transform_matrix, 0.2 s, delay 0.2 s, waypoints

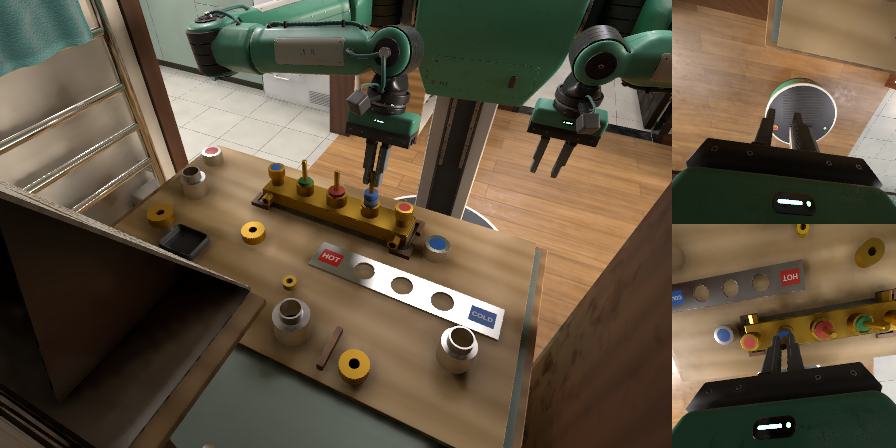R 519 -163 129, 27 -4 -96, -17 -99 -1, 9. L 380 141 118, 0 0 -100, -16 -99 0, 26. Camera 1076 -76 560, -69 -19 -70, -27 96 1
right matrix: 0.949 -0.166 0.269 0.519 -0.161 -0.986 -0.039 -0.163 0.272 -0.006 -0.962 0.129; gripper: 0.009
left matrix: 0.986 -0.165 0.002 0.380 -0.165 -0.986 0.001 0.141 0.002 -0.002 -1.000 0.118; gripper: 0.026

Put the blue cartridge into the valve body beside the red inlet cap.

right matrix: 0.952 -0.165 0.258 0.519 -0.160 -0.986 -0.039 -0.163 0.261 -0.004 -0.965 0.121; gripper: 0.000
left matrix: 0.985 -0.173 0.004 0.380 -0.173 -0.985 0.000 0.140 0.004 -0.001 -1.000 0.118
